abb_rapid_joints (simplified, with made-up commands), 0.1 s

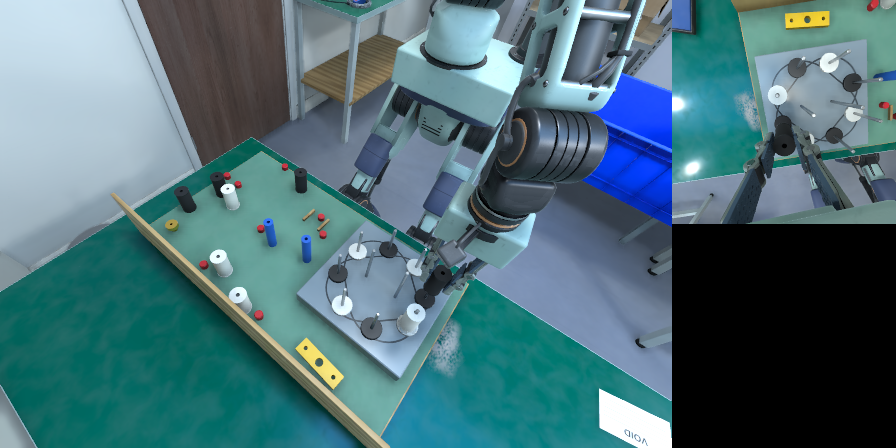R joints -27 41 5 105 -7 36 30, 450 242 133, 0 -3 -100, 12 -99 3, 30. Torso joints 308. Base. Camera 760 233 589, -49 -34 -80, -63 77 6
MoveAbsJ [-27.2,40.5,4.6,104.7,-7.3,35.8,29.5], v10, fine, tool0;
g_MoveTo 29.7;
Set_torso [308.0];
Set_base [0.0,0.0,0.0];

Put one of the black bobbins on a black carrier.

MoveAbsJ [-27.6,44.1,4.0,104.5,-7.9,32.1,30.2], v200, fine, tool0;
g_MoveTo 0.0;
Set_base [-0.1,-0.1,0.0];
